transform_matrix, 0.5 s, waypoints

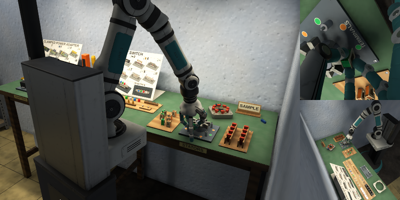R 469 -135 55, 26 0 -97, -16 99 -5, 14, tips 0 -17 146, 89 -29 145, 6 10 144, -10 13 146, -96 -31 142. Base. Camera -477 -632 644, 72 57 -40, 62 -78 0
matrix: -0.953 -0.161 0.256 0.469 -0.167 0.986 -0.003 -0.135 -0.252 -0.046 -0.967 0.055; gripper: 0.014; thumb: 0.000 -0.017 0.146; index: 0.089 -0.029 0.145; middle: 0.006 0.010 0.144; ring: -0.010 0.013 0.146; little: -0.096 -0.031 0.142
base: 0.000 0.000 0.000

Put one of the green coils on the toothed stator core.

matrix: -0.959 -0.163 0.232 0.480 -0.168 0.986 0.000 -0.137 -0.228 -0.039 -0.973 0.056; gripper: 0.000; thumb: -0.001 -0.008 0.141; index: 0.089 -0.028 0.146; middle: 0.005 0.010 0.144; ring: -0.004 0.002 0.139
